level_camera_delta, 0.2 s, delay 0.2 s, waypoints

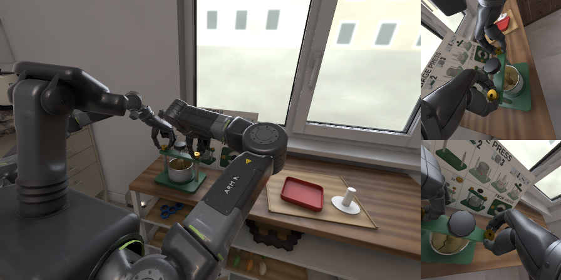R -45 384 675, 0 100 -1, 62 1 79, 21, tips 16 30 124, 23 66 125, 6 65 124, -10 40 64, -21 39 58. L -188 384 735, 0 100 0, -99 0 -17, 22, tips 15 -28 124, 24 -65 125, 6 -66 125, -10 -40 66, -21 -39 59. Base. Camera 539, 1 43 90, 100 -3 0

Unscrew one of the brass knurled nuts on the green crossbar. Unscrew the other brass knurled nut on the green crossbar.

R502500500501405501485t502525490i498484494m500489496r500500497l501501497 L502498500500405500482t503468488i497518493m499518492r500500495l501499496 B500500500
